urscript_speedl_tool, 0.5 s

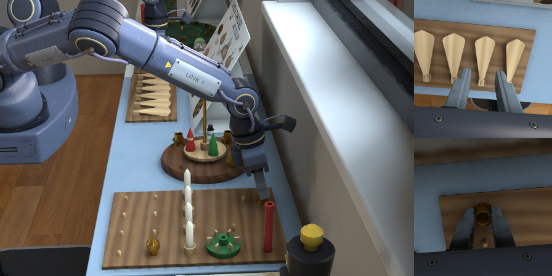R 114 705 1169, 24 97 1, 5 0 -100, 20. L -144 619 1698, 0 100 0, 6 0 -100, 30. Base. Camera 743, 0 44 90, 100 1 0

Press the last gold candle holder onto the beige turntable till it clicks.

speedl(in_tool([0.009, 0.000, -0.034, 0.00, 0.00, 0.00]), a=5) # right
rq_move(228) # right
speedl(in_tool([0.000, 0.000, 0.000, 0.00, 0.00, 0.00]), a=5) # left
rq_move(185) # left
set_base([0.000, 0.000, 0.000])
